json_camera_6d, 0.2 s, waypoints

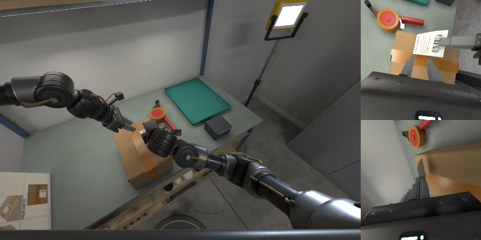R -139 46 621, -40 -11 91, 30 92 25, 0. L -220 26 620, 44 38 82, 50 65 -57, 33. Base. Head 0 49. Camera 1578, 0 -65 -76
{"right": {"position": [-0.139, 0.046, 0.621], "rotation": [0.867, -0.374, 0.329, 0.303, 0.920, 0.247], "gripper": 0.000}, "left": {"position": [-0.220, 0.026, 0.620], "rotation": [0.748, -0.656, -0.096, 0.500, 0.654, -0.568], "gripper": 0.033}, "base": [0.000, 0.000, 0.000], "head": [-0.001, 0.861]}

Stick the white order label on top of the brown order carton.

{"right": {"position": [-0.135, 0.070, 0.642], "rotation": [0.868, -0.373, 0.328, 0.303, 0.921, 0.246], "gripper": 0.000}, "left": {"position": [-0.210, 0.034, 0.637], "rotation": [0.748, -0.656, -0.095, 0.501, 0.653, -0.568], "gripper": 0.033}, "base": [0.000, 0.000, 0.000], "head": [-0.002, 0.860]}
